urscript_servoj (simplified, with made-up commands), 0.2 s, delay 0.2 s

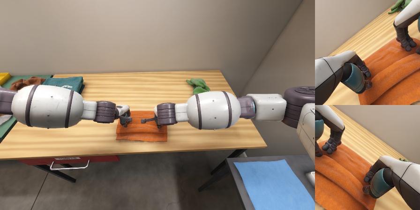R joints 86 36 -102 117 29 -75 91, 582 -8 849, -5 0 -100, 100 7 -5, 11, tips 22 43 153, 30 74 155, 6 74 154. L joints 103 53 -123 121 29 -56 91, 589 185 851, -5 1 -100, -100 8 6, 11, tips 21 -42 153, 30 -73 155, 6 -74 154. Torso joints 525. Base. Head 0 49. Camera 159 0 1498, 66 0 -75, 0 -100 0
right: servoj([1.5027, 0.6245, -1.7814, 2.0476, 0.5059, -1.3035, 1.5883])
right: rq_move(231)
right: set_thumb([0.022, 0.043, 0.153])
right: set_index([0.030, 0.074, 0.155])
right: set_middle([0.006, 0.074, 0.154])
left: servoj([1.7992, 0.9170, -2.1391, 2.1078, 0.5120, -0.9728, 1.5857])
left: rq_move(232)
left: set_thumb([0.021, -0.042, 0.153])
left: set_index([0.030, -0.073, 0.155])
left: set_middle([0.006, -0.074, 0.154])
set_torso([0.525])
set_base([0.000, 0.000, 0.0000])
set_head([0.0000, 0.8505])

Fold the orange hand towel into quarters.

right: servoj([1.5014, 0.6242, -1.7817, 2.0465, 0.5040, -1.3026, 1.5886])
right: rq_move(230)
left: servoj([1.7936, 0.9168, -2.1382, 2.1068, 0.5063, -0.9728, 1.5882])
left: rq_move(231)
